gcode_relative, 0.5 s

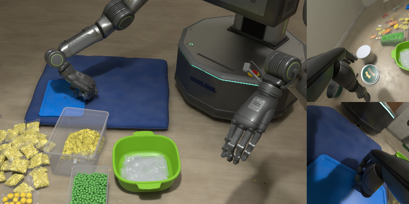R 590 -417 33, 1 -1 -100, -65 76 -2, 1, tips 21 41 128, 22 67 130, 8 53 76, -12 49 68, -26 49 61. L 659 380 356, 0 0 -100, -100 0 0, 114, tips 18 13 147, 25 -124 148, 5 -125 149, -15 -125 145, -33 -123 122. Camera 1468 729 1151, -60 -51 -62, -67 74 4

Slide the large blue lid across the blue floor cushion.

T1 G91 G1 X-32.4 Y37.0 Z10.8 A-0.2 B-0.1 C-3.2 S0.0
T1 M100 (index) 0.9 -0.2 0.5
T1 M100 (ring) 0.5 1.3 0.5
